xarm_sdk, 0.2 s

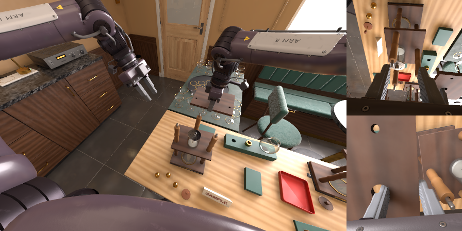R 563 -86 351, -1 1 -100, -98 22 1, 41. L 478 177 447, -9 -49 -86, 98 -17 0, 40. Base. Head 11 49. Camera 134 17 745, 64 13 -76, 19 -98 0
right.set_servo_cartesian([563.3, -86.1, 351.3, 179.6, 0.2, -102.5])
right.set_gripper_position(317)
left.set_servo_cartesian([477.8, 176.6, 447.5, -179.8, 30.1, 80.1])
left.set_gripper_position(310)
base.move(0.0, 0.0, 0.0)
head.move(11.2, 48.9)

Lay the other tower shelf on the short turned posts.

right.set_servo_cartesian([533.7, -73.9, 390.1, 179.5, 0.2, -101.6])
right.set_gripper_position(240)
left.set_servo_cartesian([477.6, 176.6, 447.6, -179.9, 30.1, 80.1])
base.move(-0.1, -0.2, 0.0)
